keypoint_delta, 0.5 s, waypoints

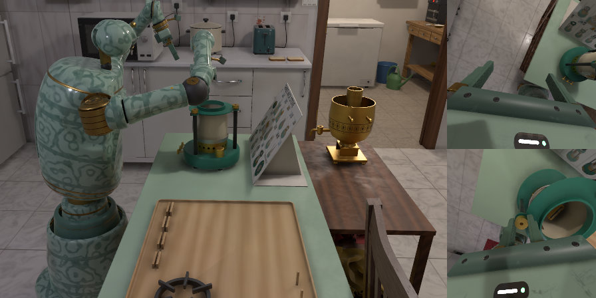R -75 469 1565, 1 100 0, 64 0 -77, 25. L -212 359 1836, 42 91 8, 18 0 -98, 110. Base. Camera 705, 0 41 91, 100 -1 0

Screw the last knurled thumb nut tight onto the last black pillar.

R500501499487500510509501489 L500500499 B500500500
